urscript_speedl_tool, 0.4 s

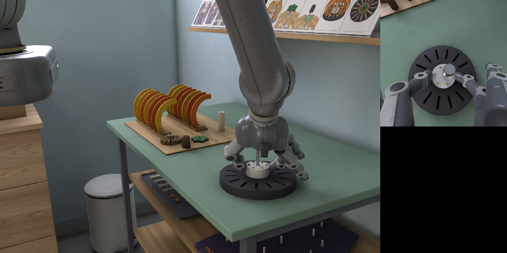R 150 365 879, 4 84 55, 100 -1 -6, 48, tips 0 -37 175, 30 103 173, 0 34 177, -30 103 173. Base. Camera 414, -1 29 96, 100 3 0

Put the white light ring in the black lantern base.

speedl(in_tool([0.000, 0.001, -0.043, 0.00, 0.00, 0.00]), a=5)
rq_move(164)
set_thumb([0.000, -0.062, 0.015])
set_index([0.000, 0.000, 0.000])
set_middle([0.000, 0.085, 0.027])
set_ring([0.000, 0.000, 0.000])
set_base([0.000, 0.000, 0.000])
